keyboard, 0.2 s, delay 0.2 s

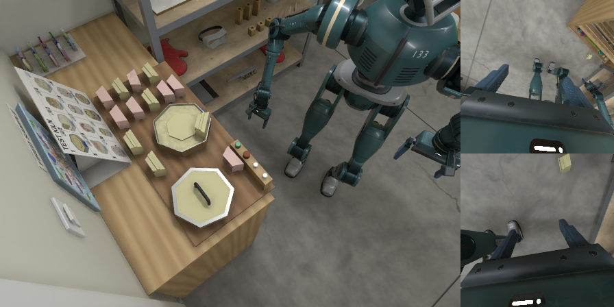R 168 1377 903, -6 99 -12, -78 3 62, 85. L 565 799 380, 0 100 0, -86 0 50, 110. Base. Camera 1872, 1 89 46, 100 -2 0

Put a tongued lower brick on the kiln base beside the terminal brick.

-
